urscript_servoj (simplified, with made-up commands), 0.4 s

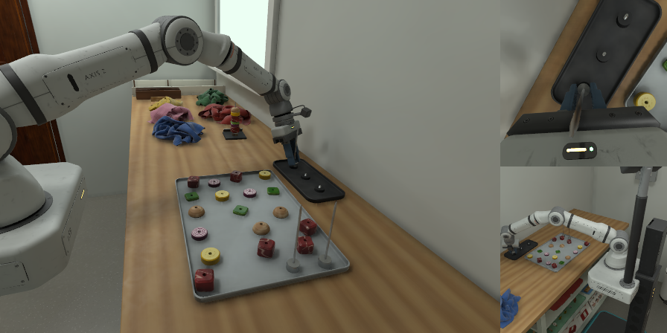R joints -23 65 54 -26 58 -90, 775 209 33, 22 -31 -93, -82 -58 0, 25. Torso joints 543. Base. Camera 334 -575 412, 31 85 -42, 94 -33 4
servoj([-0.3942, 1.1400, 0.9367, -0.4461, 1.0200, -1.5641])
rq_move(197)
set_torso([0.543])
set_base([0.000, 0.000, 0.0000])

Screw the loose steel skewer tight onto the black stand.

servoj([-0.3944, 1.1360, 0.9450, -0.4448, 1.0121, -1.5519])
rq_move(158)
